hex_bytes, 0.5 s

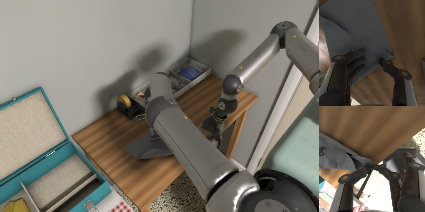R 175 836 647, -31 95 0, 95 31 1, 0, tips 0 -11 144, 23 78 145, 0 6 144, -23 78 145. L -37 852 702, 2 100 -5, -21 5 98, 30, tips 0 25 145, 23 -23 146, 0 -23 146, -23 -23 146. Base. Camera 886, -2 69 72, 100 3 0

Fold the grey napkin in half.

800800800800800800FFF8008008008008008008008008008008008007E08388B28458087FDC1A800800800800800800800800800800800800800800800
